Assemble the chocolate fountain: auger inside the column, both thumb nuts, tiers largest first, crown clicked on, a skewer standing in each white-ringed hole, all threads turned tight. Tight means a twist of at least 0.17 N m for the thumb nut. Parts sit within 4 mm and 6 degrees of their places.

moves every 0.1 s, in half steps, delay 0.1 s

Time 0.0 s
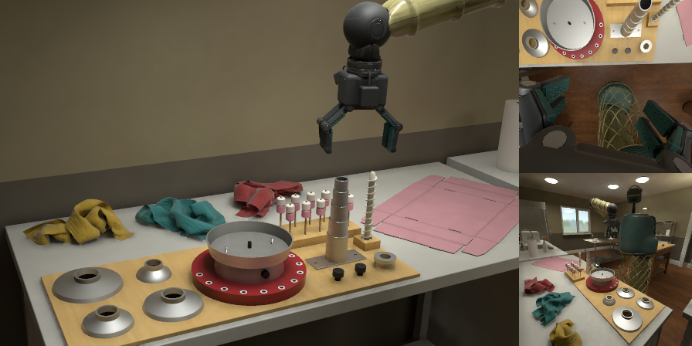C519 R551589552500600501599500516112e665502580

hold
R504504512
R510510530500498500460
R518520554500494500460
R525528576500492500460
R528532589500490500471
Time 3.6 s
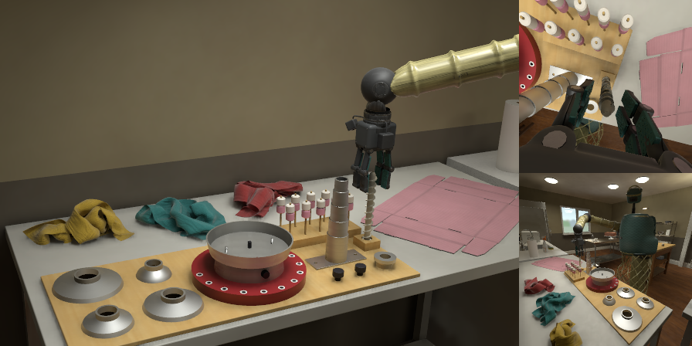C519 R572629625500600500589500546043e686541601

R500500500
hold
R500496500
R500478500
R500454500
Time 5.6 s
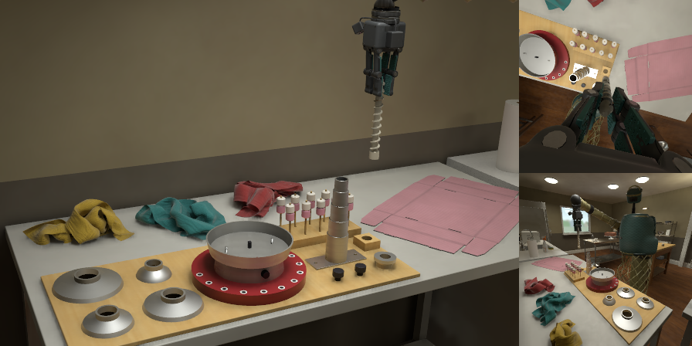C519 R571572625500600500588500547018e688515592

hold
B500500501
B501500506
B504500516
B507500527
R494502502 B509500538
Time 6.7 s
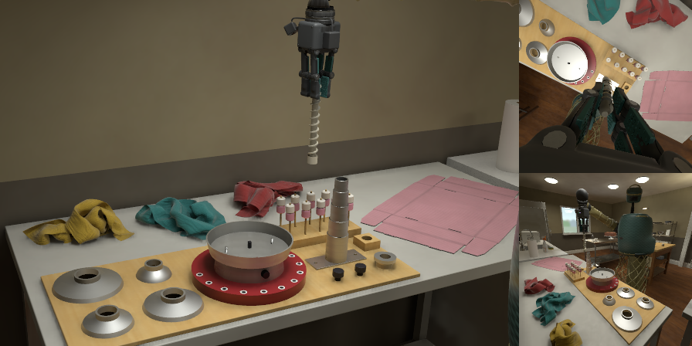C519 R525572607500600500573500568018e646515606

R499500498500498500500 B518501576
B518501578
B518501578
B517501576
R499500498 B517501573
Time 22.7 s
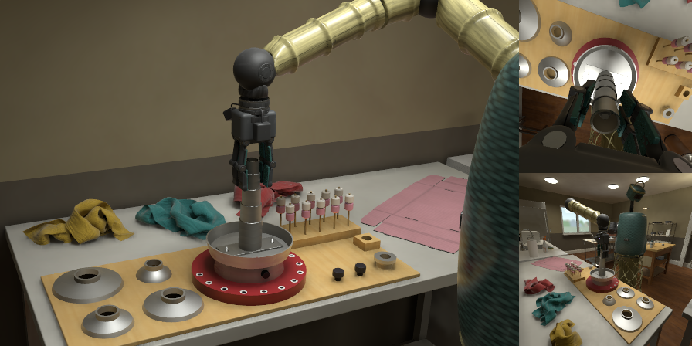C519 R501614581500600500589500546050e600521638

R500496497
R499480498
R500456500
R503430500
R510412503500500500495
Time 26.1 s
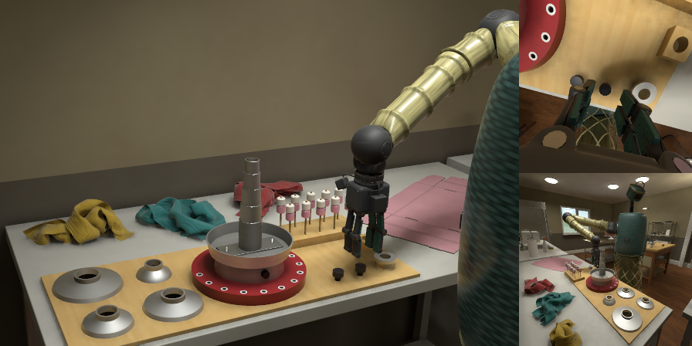C519 R563654587500600500589500546045e648545655

hold
hold
R497516500500500500490
R496534501
R498544501e482526503
R500544500
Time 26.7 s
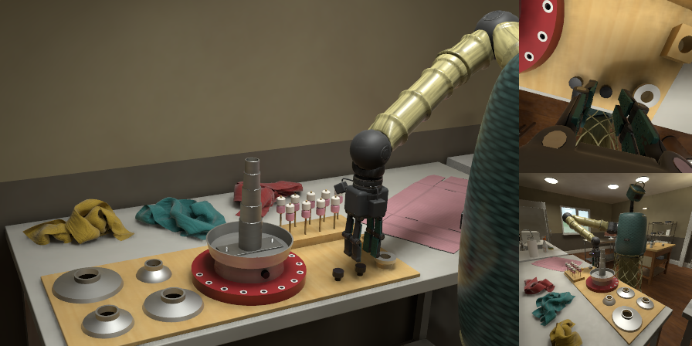C519 R563659587500600500589500546035e645548656

R502536499
R500522500
R499510498
hold
R502500499
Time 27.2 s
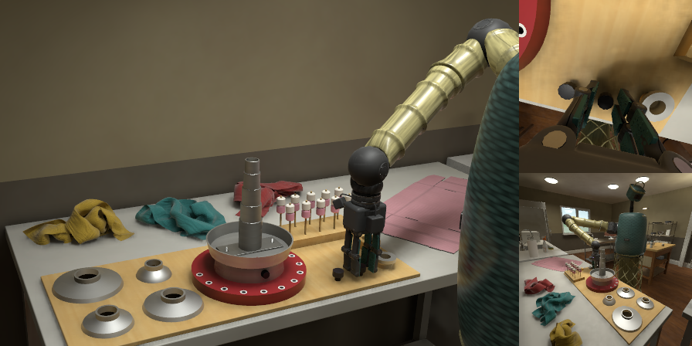C519 R563666587500600500589500546035e642551656

R502500499500500500483
hold
hold
hold
R499496498
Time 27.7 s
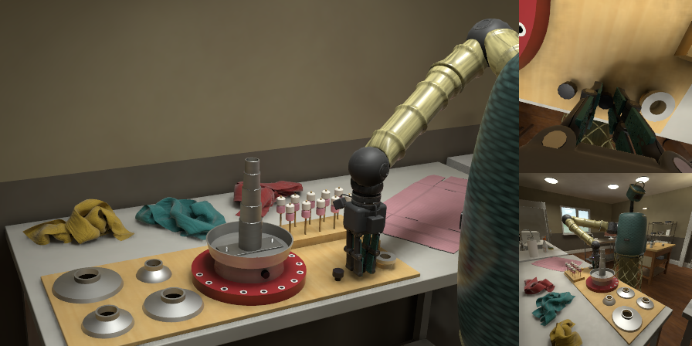C519 R563666587500600500589500546022e643551656

R496478501500500500495
R486456501
R457442503498500501500
R428438505e465468494
R412438507498500504500
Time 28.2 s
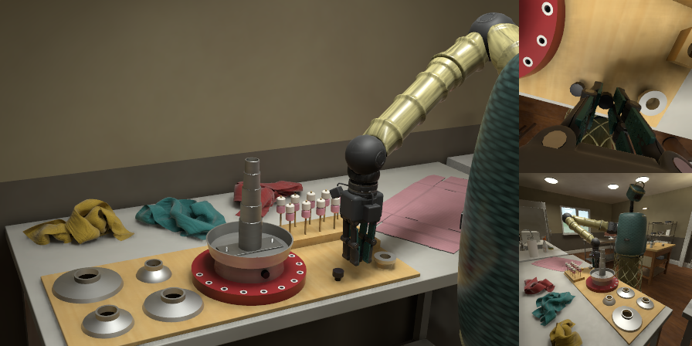C519 R556656588499600499589501546021e640545655

R408440508498500507500
R408440508498500507500
R408442505498500507500
R405452504498502507500
R405464504
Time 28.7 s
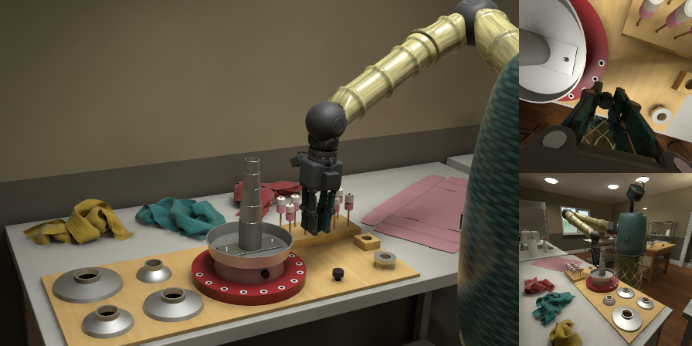C519 R531640589495600497589506546021e626536651

R422490499498500504500e440500488
R440512493e448512492
R463522491
R481520492
R494514495
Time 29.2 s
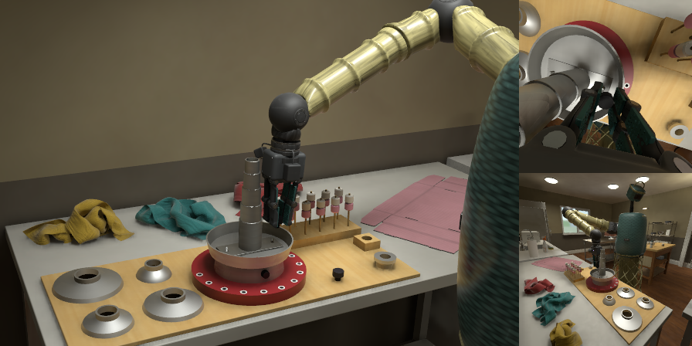C519 R514640588493600496589508546021e613537648

hold
hold
hold
hold
R499512498
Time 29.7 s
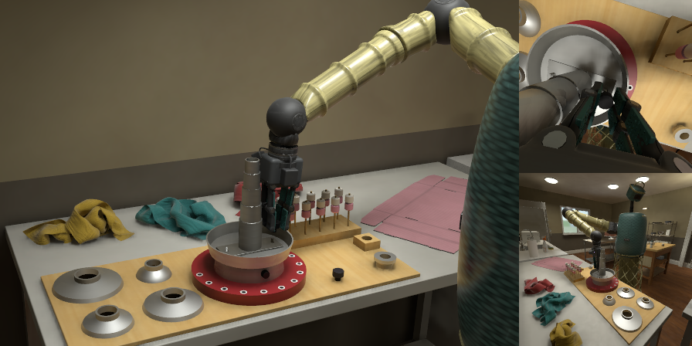C519 R513641588493600496589509546021e612537648

R496524498
R497526500
R498518501
R500508500
hold
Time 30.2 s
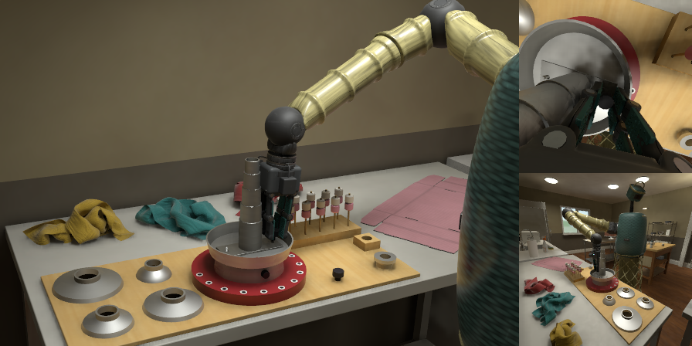C519 R513646588492600496588509546021e610539648

hold
R500504500502500499500
R502508499502502499500
R502506499501512502500
R502504499500524503500
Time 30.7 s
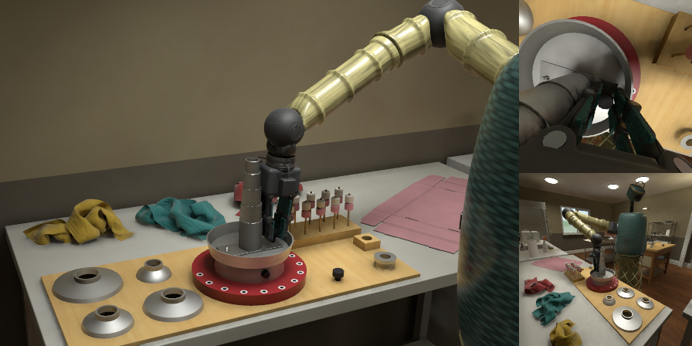C519 R513646588492600497590508542022e609539648

R502504499497528502500
R502504499497524502510
R502502499500514503506
hold
R502500499
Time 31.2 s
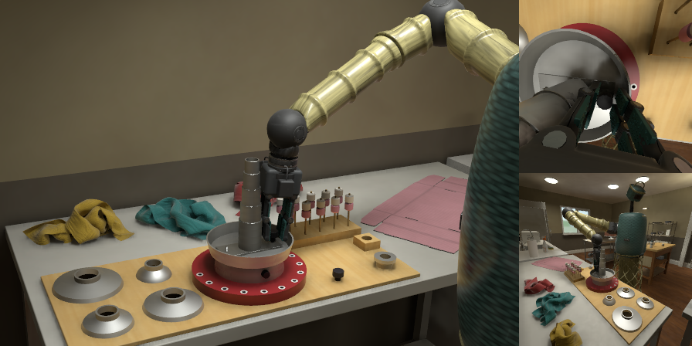C519 R513647588490600498596510527028e610538648

R502496499
R502476499500492500500
R506458501498484501512
R526468498498474504500
R544490489496470505534
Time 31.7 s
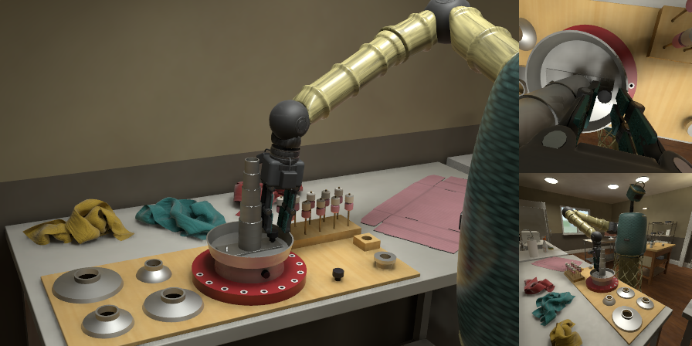C519 R516641587489599496592511538040e616536649

R536506478498480504500e528516511
R517516469
R500524477
R496526491
R501520504
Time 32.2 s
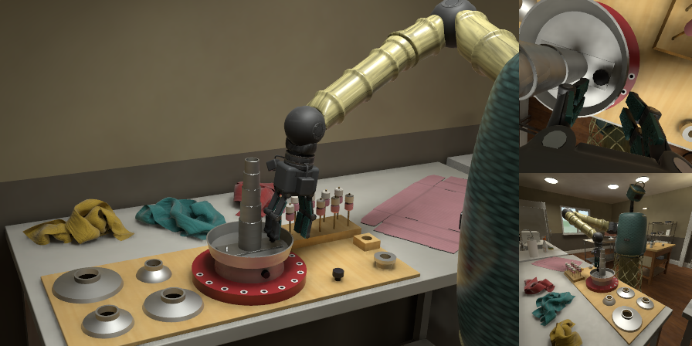C519 R520645583488599494588513546064e617540650

R504512515
R491506532
R477504553
R473504563
R475500562
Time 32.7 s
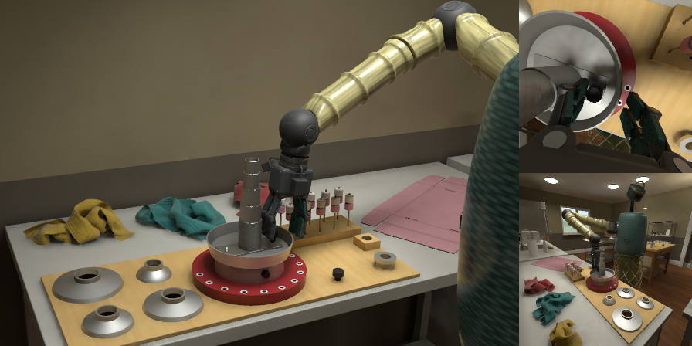C519 R516647592488599494588514546065e618542651

R482494539
R493486510
R509484473
R522490443
R529502433
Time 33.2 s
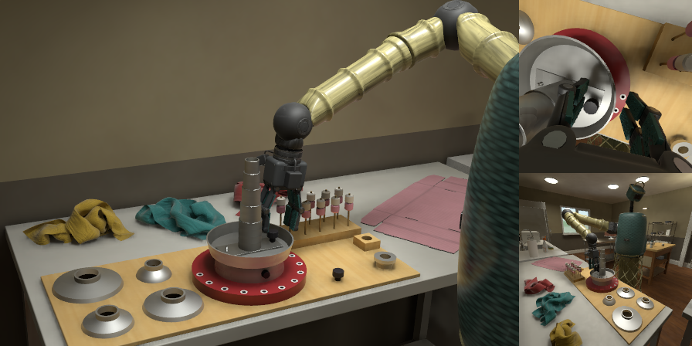C519 R516645591488599494588513546064e618540651

R528512441
R520512470e496510501
R507508500
R492504529
R479504551
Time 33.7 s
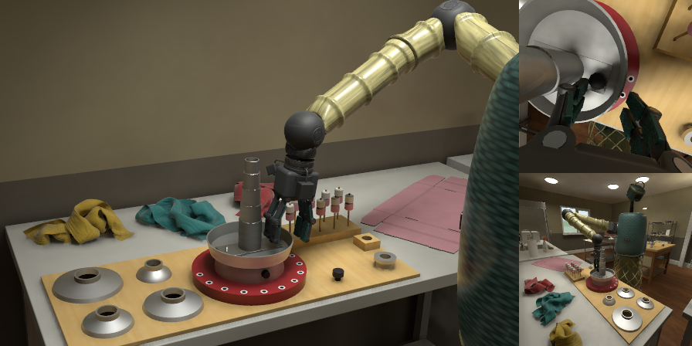C519 R519647586488599494588514546065e617541651

R473504563
R473502563
R480494540
R493486510
R509484473
